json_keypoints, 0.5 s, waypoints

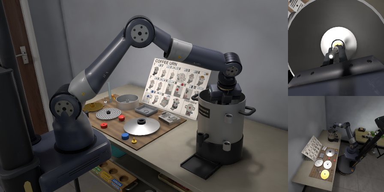R 540 -350 990, 24 25 -94, 71 -70 0, 18. Base. Camera -342 -832 1460, 64 67 -38, 71 -70 -6
{"arm": {"points": [510.5, -379.6, 1102.8, 526.0, -336.7, 990.2, 553.1, -363.4, 990.2]}, "base": [0.0, 0.0, 0.000]}

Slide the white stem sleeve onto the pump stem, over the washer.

{"arm": {"points": [512.0, -378.7, 1103.4, 519.8, -329.6, 990.5, 560.3, -369.5, 990.3]}, "base": [0.1, 0.0, 0.000]}
